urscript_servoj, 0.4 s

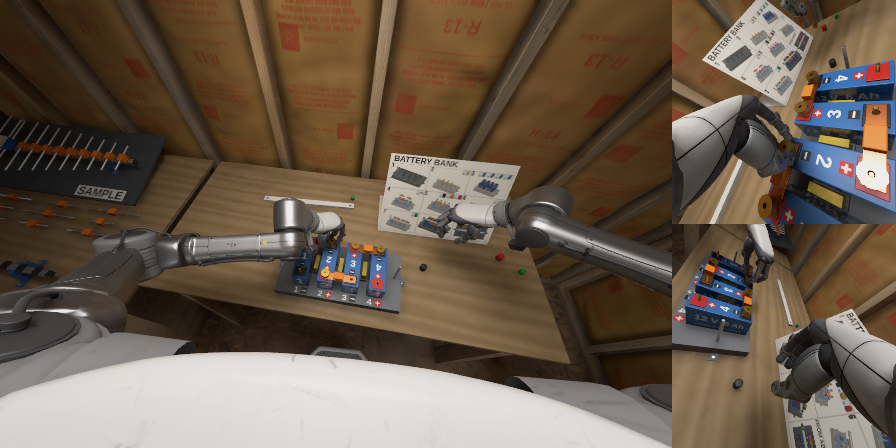R joints 24 77 -46 126 70 -41 -5, 505 -300 194, 1 0 -100, 55 83 1, 29, tips 15 28 134, 26 73 135, 7 73 135, -11 44 71. L joints 35 43 -69 123 25 -59 36, 494 56 127, 1 2 -100, -64 76 1, 12, tips 16 -36 133, 26 -66 135, 1 -60 133, -11 -44 65. Torso joints 924. Base. Head 5 55. Camera 126 7 761, 57 5 -82, 9 -100 0
servoj([0.4177, 1.3388, -0.8095, 2.2026, 1.2198, -0.7168, -0.0881]) # right
rq_move(185) # right
set_thumb([0.015, 0.028, 0.134]) # right
set_index([0.026, 0.073, 0.135]) # right
set_middle([0.007, 0.073, 0.135]) # right
set_ring([-0.011, 0.044, 0.071]) # right
servoj([0.6074, 0.7526, -1.2097, 2.1415, 0.4308, -1.0359, 0.6365]) # left
rq_move(226) # left
set_thumb([0.016, -0.036, 0.133]) # left
set_index([0.026, -0.066, 0.135]) # left
set_middle([0.001, -0.060, 0.133]) # left
set_ring([-0.011, -0.044, 0.065]) # left
set_torso([0.924])
set_base([0.000, 0.000, 0.0000])
set_head([0.0929, 0.9615])

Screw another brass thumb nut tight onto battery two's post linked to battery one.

servoj([0.4155, 1.3417, -0.8083, 2.2061, 1.2188, -0.7155, -0.0867]) # right
set_index([0.026, 0.073, 0.136]) # right
set_middle([0.006, 0.074, 0.135]) # right
set_ring([-0.011, 0.044, 0.070]) # right
servoj([1.0410, 0.8479, -1.4926, 1.9991, 1.3822, -0.6672, -0.4335]) # left
rq_move(255) # left
set_thumb([0.019, -0.071, 0.116]) # left
set_index([0.023, -0.049, 0.128]) # left
set_middle([0.005, -0.048, 0.126]) # left
set_ring([-0.011, -0.045, 0.061]) # left
set_base([0.000, 0.000, 0.0003])
set_head([0.0949, 0.9615])
